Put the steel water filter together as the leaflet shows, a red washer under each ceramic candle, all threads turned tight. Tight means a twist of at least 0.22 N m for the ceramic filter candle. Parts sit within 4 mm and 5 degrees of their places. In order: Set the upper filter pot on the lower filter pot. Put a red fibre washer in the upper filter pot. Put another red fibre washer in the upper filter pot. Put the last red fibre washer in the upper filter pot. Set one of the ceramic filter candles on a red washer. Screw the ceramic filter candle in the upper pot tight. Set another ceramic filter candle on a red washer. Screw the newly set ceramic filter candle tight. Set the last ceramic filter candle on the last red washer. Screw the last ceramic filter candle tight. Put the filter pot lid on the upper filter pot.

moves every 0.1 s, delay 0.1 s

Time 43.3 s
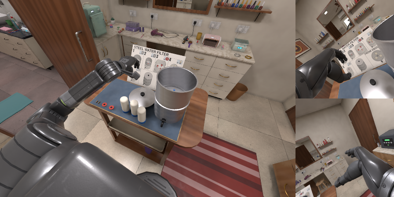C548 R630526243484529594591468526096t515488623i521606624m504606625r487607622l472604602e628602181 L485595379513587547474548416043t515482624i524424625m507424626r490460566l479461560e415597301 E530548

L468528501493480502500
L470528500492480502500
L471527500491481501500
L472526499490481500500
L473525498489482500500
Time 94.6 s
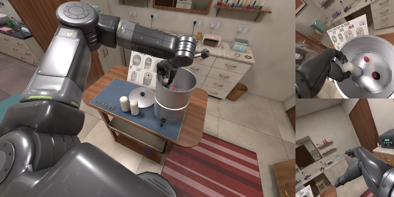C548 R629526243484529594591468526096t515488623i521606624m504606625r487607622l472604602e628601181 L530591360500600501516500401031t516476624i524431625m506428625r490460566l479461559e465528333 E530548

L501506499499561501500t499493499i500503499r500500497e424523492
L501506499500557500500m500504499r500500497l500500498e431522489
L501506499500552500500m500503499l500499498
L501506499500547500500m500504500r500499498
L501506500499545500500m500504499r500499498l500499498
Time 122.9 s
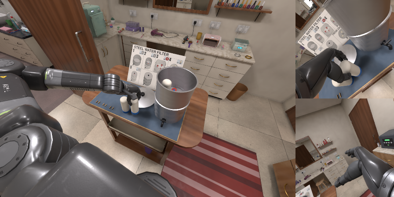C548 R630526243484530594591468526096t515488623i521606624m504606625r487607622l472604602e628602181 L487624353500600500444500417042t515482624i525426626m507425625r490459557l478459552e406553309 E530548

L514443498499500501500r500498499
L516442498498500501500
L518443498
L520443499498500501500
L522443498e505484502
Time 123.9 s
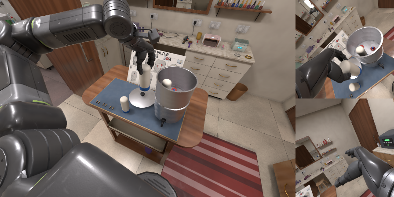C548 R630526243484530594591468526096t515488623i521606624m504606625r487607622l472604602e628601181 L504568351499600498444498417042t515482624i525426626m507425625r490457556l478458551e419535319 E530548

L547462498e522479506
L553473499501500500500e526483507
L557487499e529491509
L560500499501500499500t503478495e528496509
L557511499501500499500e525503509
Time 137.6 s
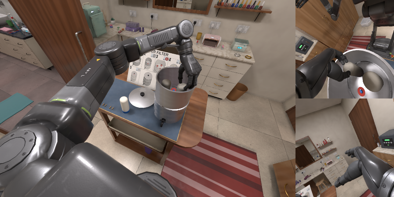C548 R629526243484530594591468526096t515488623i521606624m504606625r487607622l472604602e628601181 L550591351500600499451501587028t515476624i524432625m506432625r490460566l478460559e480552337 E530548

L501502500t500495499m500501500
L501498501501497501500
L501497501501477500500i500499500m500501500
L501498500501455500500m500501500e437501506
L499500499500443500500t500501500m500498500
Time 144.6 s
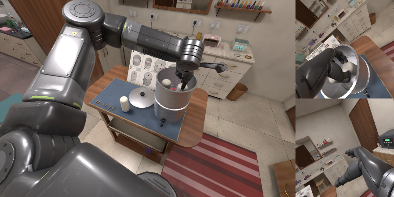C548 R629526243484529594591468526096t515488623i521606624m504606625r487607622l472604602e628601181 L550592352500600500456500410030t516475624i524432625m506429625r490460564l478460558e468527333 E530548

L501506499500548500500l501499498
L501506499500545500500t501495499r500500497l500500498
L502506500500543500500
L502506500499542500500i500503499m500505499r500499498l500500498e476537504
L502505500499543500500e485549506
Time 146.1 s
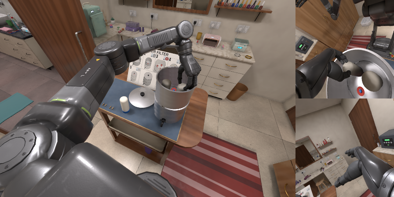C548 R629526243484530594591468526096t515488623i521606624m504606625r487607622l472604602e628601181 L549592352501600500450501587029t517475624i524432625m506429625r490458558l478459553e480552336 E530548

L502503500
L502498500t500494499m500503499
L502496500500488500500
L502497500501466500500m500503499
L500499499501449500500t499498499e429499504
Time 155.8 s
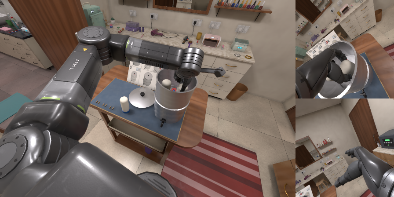C548 R629526243484530594591468526096t515488623i521606624m504606625r487607622l472604602e628602180 L549597352500600500474500403053t515487625i524419626m506419626r490460566l479461560e471541336 E530548

L502501499
Lt500495500i500504500m500505500
Lt500494500i500505500m500506500
Li500505500
Lt501500500i500505500m500506500
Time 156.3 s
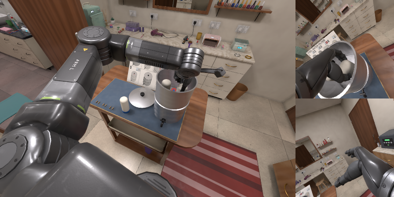C548 R629526243484530594591468526096t515488623i521606624m504606625r487607622l472604602e628602181 L549597352500600500474500403047t515484625i524422626m506423626r490460566l479461560e471541336 E530548

Lt501498499i500502499m500502499
Lt501485498i499507499m500507498r500499498l500500498
Lt502472494i499512498m499512496r500500497
Lt503467491i499515497m499515495l501500497
Lr500500497
Lt503468490i498517496m500517494r500500497l501500497
Lt503468491
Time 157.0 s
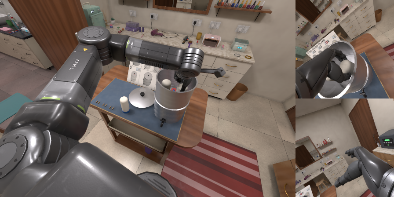C548 R629526243484530594591468526096t515488623i521606624m504606625r487607622l472604602e628602181 L549597351500600500474500404041t515481624i524425625m506425625r490460562l480461557e471541336 E530548

Lr500500497l500500498
L502502500l500500498
L502505500
L502508500500503500500m500517495r499499498l500499498
L501508500500513500500
L501508500500522500500e458504500
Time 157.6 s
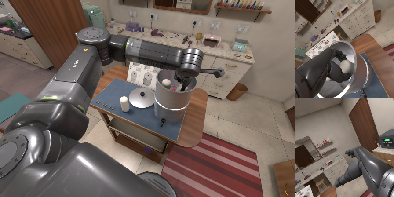C548 R629526243484529594591468526096t515488623i521606624m504606625r487607622l472604602e628602181 L550597352500600500473500404041t515482624i524425625m506425625r491460559l479461553e470542337 E530548

L502508500500525501500r500499499l500499499e457504499
L502508499499523501500
L502508499499519501500
L502507499500514500500t498468490m500515495r500499499l500499499
L502507498500508500500
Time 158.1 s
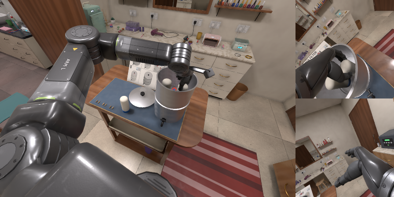C548 R629525243484530594591468526096t515488623i521606624m504606625r487607622l472604602e629600180 L549596352500600500440500420041t520482625i523425625m506427625r490459557l478459552e462541336 E530548

L503507498t495468490m500514496r500499499
hold
Lt494468491r499499500
Lt497471492i499515497m500513496
L502507498500496501500t497487498i500507499m500506499r500499500
L502507498500488501500t501500500i500499500m501500500r501500500
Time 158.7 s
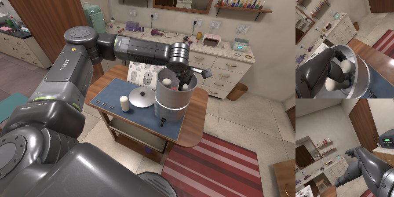C548 R629525243484529594591468526096t515488623i521606624m504606625r487607622l472604602e629601180 L549596352500600500437501422041t520482624i523425625m505427625r490457556l478458551e461542336 E530548

L502506499500488501500t500501500m500499500
L502505499499494500500t501501500i500498500m500499500r500501500
L502501499t502501500i500498500m500499500
L501497499t501503500i500496500m500497500
L501490499t499505500i500496500m500494500r500502503l500502504
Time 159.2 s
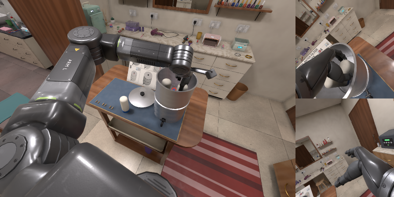C548 R629525243484530594591468526096t515488623i521606624m504606625r487607622l472604602e628600180 L549597352500600500448500415047t520485624i523422625m506424625r490458556l478458551e463542336 E530548

L502483499t497503500i500498500m501495500r500501506l500501503
L501476499t496501500m501497500r500501506l501502506
L498473500l500500503e471488496
L485471502503502499500t498499500r500500502l500500503
L469471504506504497500r500500502l500500502
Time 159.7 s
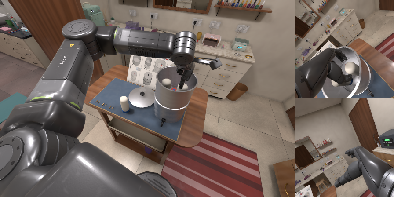C548 R629525243484530594591468526096t515488623i521606624m504606625r487607622l472604602e628601180 L548586352500600500447500415054t516488624i523419625m506419625r490460563l478460556e462537336 E530548

L454477504510506494500
L448483504513506491500r500500502
L446494504514505489500r500500502l500500501
L446502504514504489500
L447510503512504491500
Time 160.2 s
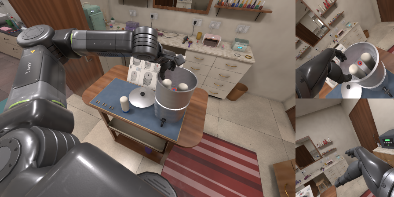C548 R629525243484530594591468526096t515488623i521606624m504606625r487607622l472604602e629601180 L525577355515597520442525422053t515487624i523419625m506419625r490460565l478460559e435539329 E530548

L449516503509504493500l501501501
L450522504505504496500
L452526504500504500500
L456530505495504504500
L459534506492503507500
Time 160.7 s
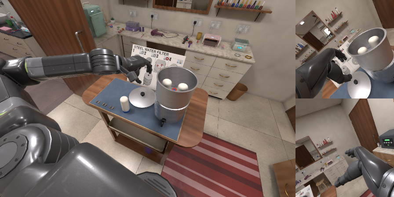C548 R630525243484529594591468526096t515488623i521606624m504606625r487607622l472604602e629601181 L499586357524593528439537430053t515487624i523419625m506419625r490460566l479461560e404552307 E530548

L462537506489503510500
L464539506487502513500
L467541505486502513500
L469545504486502513500
L476545503489502510500
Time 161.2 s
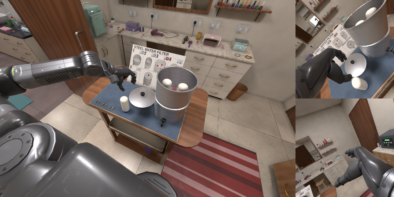C548 R630525243484529594591468526096t515488623i521606624m504606625r487607622l472604602e629601181 L478604359508599509432512427053t515487624i523419625m506419625r490460566l479461560e396554295 E530548

L483541502493502507500
L491534500496501504500
L498526499
L503516498
L504508498
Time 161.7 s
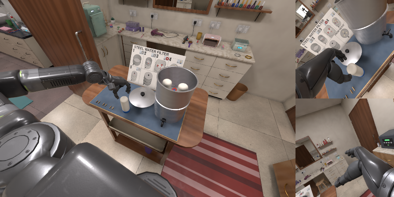C548 R630525243484530594591468526096t515488623i521606624m504606625r487607622l472604602e629601181 L470621359501600500430500428053t515487624i523419625m506419625r490460566l479461560e396554295 E530548

hold
hold
L504502498
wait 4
L505503498
hold
hold
hold
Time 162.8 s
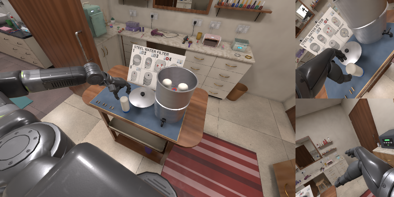C548 R630525243484529594591468526096t515488623i521606624m504606625r487607622l472604602e629601181 L470622359501600500431501428053t515487624i523419625m506419625r490460566l479461560e396554296 E530548

L504508498t500503500i501496500m500497500
L505515498499501501500
L505519498
L505519498i500499500
L505521497t500501500
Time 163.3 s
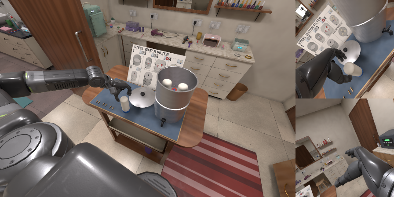C548 R630525243484529594591468526096t515488623i521606624m504606625r487607622l472604602e629601181 L470627359500600500430500428059t515490624i524416625m507416625r490460566l479461560e397555297 E530548

L505523497
L504517496
L504508497
hold
hold
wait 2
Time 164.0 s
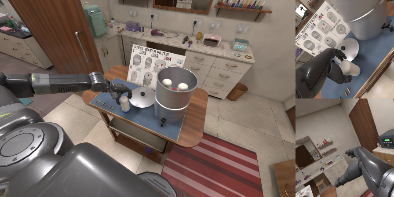C548 R630525243484529594591468526096t515488623i521606624m504606625r487607622l472604602e629601181 L470633359500600500430500428060t515491624i524416625m507416625r490460566l479461560e398555299 E530548

hold
L504502498
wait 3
Lt500495500i500505500m500505500
hold
Lt500495500i500505500m500505500
Lt500496500i500505500m500505500
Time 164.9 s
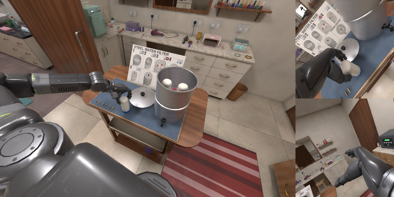C548 R630525243484529594591468526096t515488623i521606624m504606625r487607622l472604602e629601181 L470633359500600500430500428052t515487624i524420625m507420625r490460566l479461560e398555299 E530548

Lt500496500i500505500m500505500
Lt500496500i500505500m500505500
Lt500501500i500505500m500501500
Lt500497499i500501500m500502499
Lt500488498i499504499m500506498r500500498l500499498
Lt501479496i499507498m500509497r500500497l500500497
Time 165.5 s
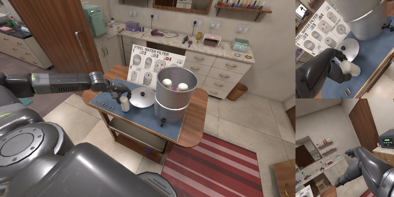C548 R630525243484529594591468526096t515488623i521606624m504606625r487607622l472604602e629601181 L470633359500600500430500428045t515485625i524425625m506424626r490460566l479461560e398555299 E530548

Lt501478496i499510498m499510497l501500497
Lt501478495i499511498m499511497r500500497l501500497
Lt502478496r500500497
Ll500500498
Lr500500497l500500498
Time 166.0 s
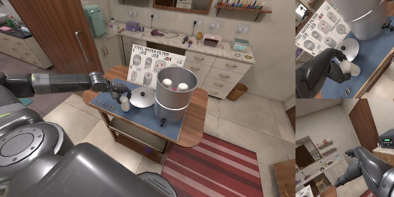C548 R630525243484529594591468526096t515488623i521606624m504606625r487607622l472604602e629601181 L470633359500600500430500428042t515482624i524426625m506425625r491460562l479461556e398555299 E530548

hold
L504500497r499500497l500499498
L504495497
L506484498499502500500
L507469499499507500500r500499499l500499499
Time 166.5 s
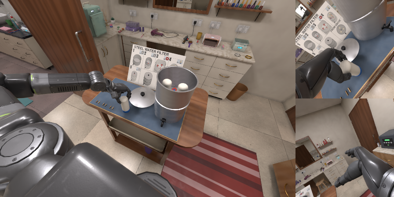C548 R630525243484530594591468526096t515488623i521606624m504606625r487607622l472604602e629601180 L470631359500600500430500428042t515482624i524426625m506425625r490460558l479460553e398555298 E530548

L510456500500512500500
L514448502500515500500
L519446503500517500500t501479495r500499499l500499499
L522446504499517501500
L523447504499516501500
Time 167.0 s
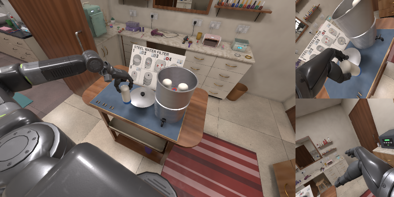C548 R630525243484529594591468526096t515488623i521606624m504606625r487607622l472604602e629601181 L475608361500600501416501445042t515482624i524426625m506425625r490459557l478458551e398554298 E530548

L525447505499515501500r500499499
L527449505499514500500
L529449505499513500500
L532450505500513500500e521487520
L534453505500512501500
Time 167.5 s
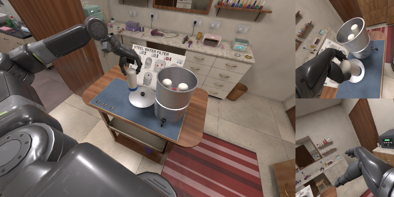C548 R630525243484530594591468526096t515488623i521606624m504606625r487607622l472604602e629601180 L486582364500600500405500468042t515482624i524426625m506425625r490458556l478458551e407551310 E530548

L537454506500511501500
L540457505499510500500
L544461506500510500500
L547467506500509500500
L551474506500508500500
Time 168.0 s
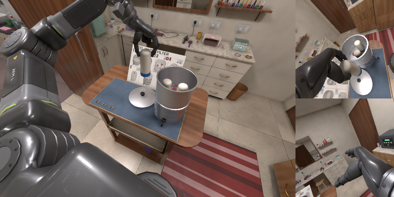C548 R630525243484530594591468526096t515488623i521606624m504606625r487607622l472604602e629601180 L505560367500600500401500486042t515482624i524426625m506425625r490458556l478458551e425541324 E530548

L555482506500507500500
L557492506500507500500e537492511
L558502505501506500500
L554509504501504500500
L548515503500503500500
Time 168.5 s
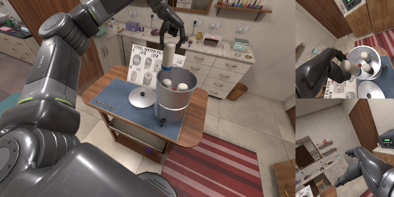C548 R629526243484530594591468526096t515488623i521606624m504606625r487607622l472604602e628601180 L532555371499600500400499498042t515482624i524426625m506425625r490458556l478458551e450533333 E530548

L538513502500503499500
L527509501
L516503500
L508501499
hold
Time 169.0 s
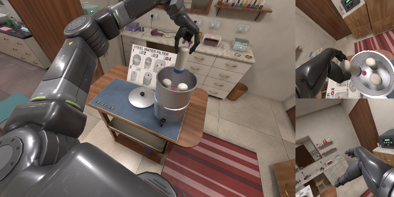C548 R629526243484530594591468526096t515488623i521606624m504606625r487607622l472604602e628601180 L546559372500600499400500502042t515482624i524426625m506425625r490458556l478458551e465535335 E530548

hold
hold
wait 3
L500499497
hold
hold
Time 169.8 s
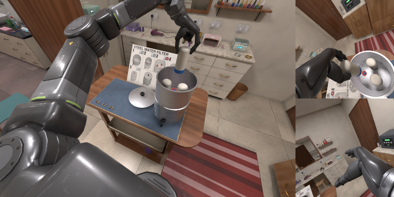C548 R629526243484530594591468526096t515488623i521606624m504606625r487607622l472604602e628601180 L546559372500600500400500502042t515482624i524426625m506425625r490458556l478458551e466535335 E530548

hold
L501514498
L501529498
L500545498e474524504
L500549499e474526503
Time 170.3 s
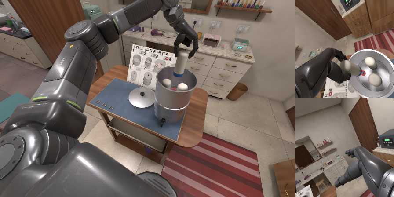C548 R629526243484530594591468526096t515488623i521606624m504606625r487607622l472604602e628601180 L546566372500600500400500502042t515482624i524426625m506425625r490458556l478458551e464538336 E530548

L501552498e475528502
L501551498e479528502
L501541498
L501530499
L501517499500500500500
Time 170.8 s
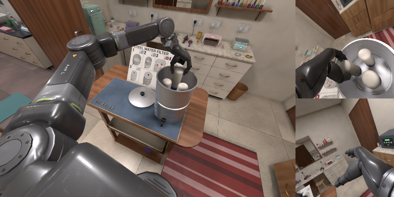C548 R629525243484530594591468526096t515488623i521606624m504606625r487607622l472604602e628600180 L546589371500600500400500502042t515482624i524426625m506425625r490458556l478458551e460547336 E530548

L501513498
L501510498
L501510498500504500500
L501510499500521501500e502518500
L501510499499540501500
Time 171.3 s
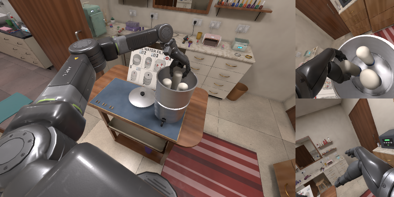C548 R629525243484529594591468526096t515488623i521606624m504606625r487607622l472604602e629600180 L546593372501600500400501503042t515483624i524426625m506425625r490458556l478458551e460551337 E530548

L502510500499550501500
L502510500499551501500i498511498m501510498r500499500
L502504499499543500500e548494494
L500502498500526500500
hold
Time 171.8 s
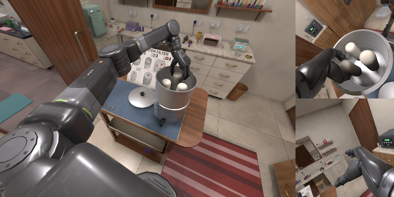C548 R629526243484530594591468526096t515488623i521606624m504606625r487607622l472604602e628601180 L546595372500600499431501573042t515482624i523426625m506425625r490457556l478458551e482554336 E530548

L500502498500502501500
hold
hold
Lt501481497i499510499m500510498
Lt500491499i500504499m500504499
Lt500501500i500499500m500499500
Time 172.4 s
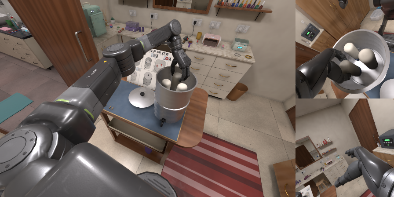C548 R629526243484530594591468526096t515488623i521606624m504606625r487607622l472604602e628601180 L546595372500600499434500575042t515482624i523426625m507425625r490457556l478458551e487553335 E530548

L500501498
L500495498t500501500i500498500m500498500
L501488499t500502500i500498500m500498500
L502480499t500503500i500497500m500497500
L501478498501500500500
L501485498m500498500r500501502l500501501
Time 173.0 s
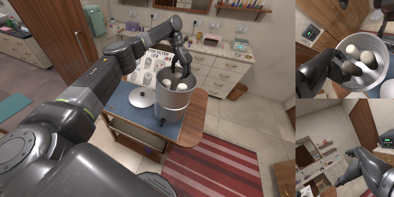C548 R629526243484530594591468526096t515488623i521606624m504606625r487607622l472604602e628601180 L546590372500600499434500575050t514486624i523422625m506421625r490457556l478458551e488551334 E530548

Lt501500500i500499500r500501504l501502505
Li500499500r500501504l500501504
Lr500502506l501502506
hold
L501500498500491500500t500494500i500505500m500506500r500501505l501501504
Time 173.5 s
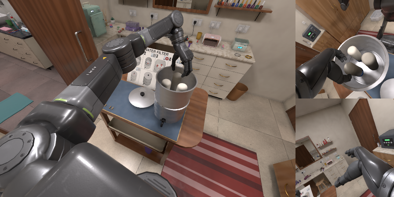C548 R629526243484530594591468526096t515488623i521606624m504606625r487607622l472604602e628601180 L546587372500600500434500575052t515487624i523421625m506420625r490459562l478461557e488549334 E530548

L501500498500474500500t500489500i500511500m500511500
L499500499500459500500t500488500i500511500m500512500e429508512
L499500499500451500500t500496500i500501500m500501499
L500500498500448499500t501490498i500503499m500504498r500500498l500500498
L502500497501448499500t500499500i500502500m500502500r500500501l500500501e440494497
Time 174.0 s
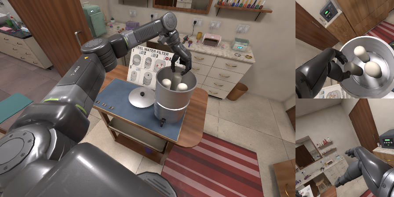C548 R629525243484530594591468526096t515488623i521606624m504606625r487607622l472604602e628601180 L546587372499600500407499538031t515476624i523430625m506431625r490460566l479461559e470550337 E530548

L502500497501450499500t500501500i500500501m500500501r500500501l500500501
L502500498500451500500t500495499i500503500m500503500r499500500l500500499
L502501498499452499500t500502501i500499500m500500501r499500500l501500500
L502501498499452500500t500494499i500504499m500504499r500500499l500500499
L502501498500452500500t499503501i500500501m500500501r500500501l500500501e492499499
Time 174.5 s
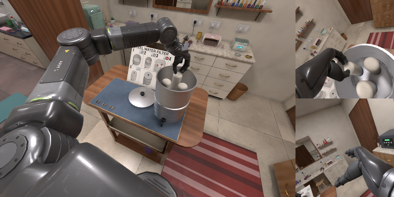C548 R629525243484530594591468526096t515488623i521606624m504606625r487607622l472604602e629600180 L546587372500600500415500447025t516473624i523432625m506432625r490460565l479461559e456543336 E530548

L503501499500450500500t500496499i500502500m500503499r501500500l500500499
L502502500500447500500t500503501i500499500m500499500r500500501l500500501
L502502500500446500500t500502501m500499500
L502501499500445501500e524491498
L502501499500445501500
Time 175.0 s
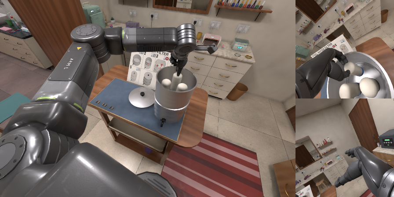C548 R629526243484530594591468526096t515488623i521606624m504606625r487607622l472604602e628601180 L546587372501600500477500403025t515473624i523433625m506433625r490460566l479461560e467540336 E530548

L501500499500445501500e529494495
L501502499499446501500e530494493
L501502499499445501500e534487489
L502505499499454501500e526485488
L502511500500474500500e505490495
